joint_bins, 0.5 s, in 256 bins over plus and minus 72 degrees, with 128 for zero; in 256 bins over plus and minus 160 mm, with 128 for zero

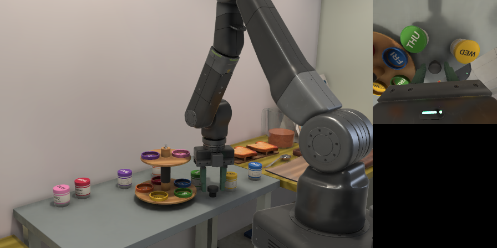R joints -19 48 107 0 26 -147, 455 67 823, 0 0 -100, -25 -97 0, 46. Torso joints 486. Camera -567 652 1309, 87 -42 -24, -43 -90 1

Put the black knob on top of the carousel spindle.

128 128 128 128 128 128 60 128
